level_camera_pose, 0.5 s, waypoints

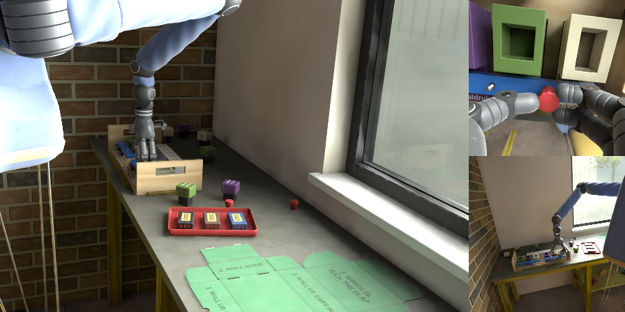R -292 586 1805, -1 100 0, 43 0 -90, 16, tips 0 -21 158, 15 19 160, -15 17 159. Base. Camera 1518, 2 28 96, 100 -6 0
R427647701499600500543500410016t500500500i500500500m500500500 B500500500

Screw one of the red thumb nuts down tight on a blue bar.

R427647701499600500447499415002t500509496i500492496m500494497
